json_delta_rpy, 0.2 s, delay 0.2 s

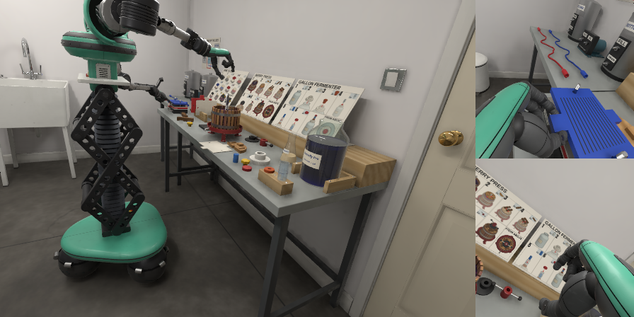R 466 -257 1147, 51 0 -86, 86 0 51, 32, tips 15 14 124, 15 79 125, 6 44 74, -10 40 66, -22 39 59. L 452 670 862, 79 2 -61, 1 -100 -1, 13, tips 16 -27 124, 16 -66 126, 6 -45 63, -10 -43 56, -22 -42 51. Base. Camera -87 -1326 1184, 49 80 -35, 87 -49 10

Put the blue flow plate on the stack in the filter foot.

{"left": {"position": {"x": 0.2, "y": 0.4, "z": -4.0}, "grip": 0.00}}
